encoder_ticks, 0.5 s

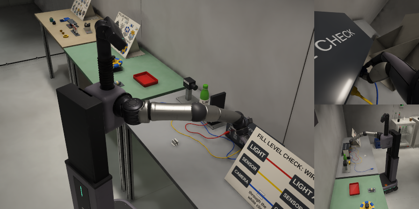R joints 97 51 43 53 78 70 -56, 519 -539 50, 12 -9 -99, -35 -94 5, 4, tips 12 27 104, 13 50 105, 6 38 53, -9 36 47. Torso joints 789. Base. Camera -745 -1107 1176, 60 59 -54, 70 -71 1
3152,2627,2539,2647,2934,2841,1406,4,12,27,104,13,50,105,6,38,53,-9,36,47,789,0,0,2048

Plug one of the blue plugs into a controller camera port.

3119,2591,2553,2577,2958,2834,1389,0,18,55,91,19,24,91,6,38,53,-9,36,47,789,0,0,2048
